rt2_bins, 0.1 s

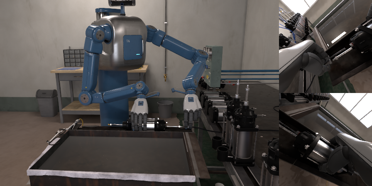R 490 -169 175, 5 -1 -100, 68 -73 3, 62, tips 22 23 176, 30 105 178, 6 107 178, -18 108 173, -39 122 155. L 694 25 205, 1 2 -100, -69 73 1, 11, tips 21 -49 176, 33 -82 178, 9 -81 177, -14 -59 80, -31 -59 73. Camera 1547 -1061 749, -75 61 -24, 63 77 -2

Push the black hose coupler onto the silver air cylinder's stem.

0 128 128 128 128 128 128 167 128 128 128 128 128 128 128 128 128 128 128 128 128 128 128 128 128 128 128 128 128 255 128 128 128 128 128 128 128 128 128 128 128 128 128 128 128
